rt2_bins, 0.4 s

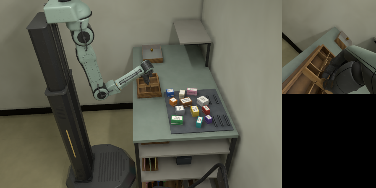R 435 240 88, 13 8 -99, -4 100 8, 0, tips 19 48 148, 31 65 150, 8 64 149, -14 51 67. Base. Camera 359 -1313 1178, 1 79 -61, 100 -5 -5

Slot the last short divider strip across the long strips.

0 128 128 125 128 128 128 255 128 128 128 128 128 128 128 128 128 128 128 128 128 128 128
